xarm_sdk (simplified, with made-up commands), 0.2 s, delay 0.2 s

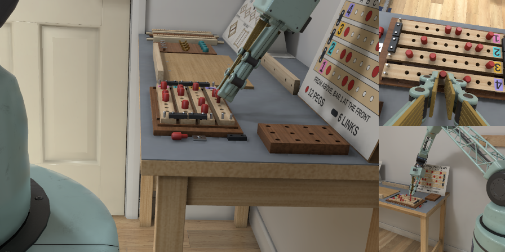R 766 -352 59, 1 47 -88, 100 -1 0, 12. Camera -285 -147 327, 94 -12 -32, -10 -99 6
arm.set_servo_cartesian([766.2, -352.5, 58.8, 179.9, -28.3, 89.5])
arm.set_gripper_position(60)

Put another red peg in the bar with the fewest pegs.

arm.set_servo_cartesian([766.2, -352.6, 49.6, 179.7, -27.9, 89.5])
arm.set_gripper_position(0)
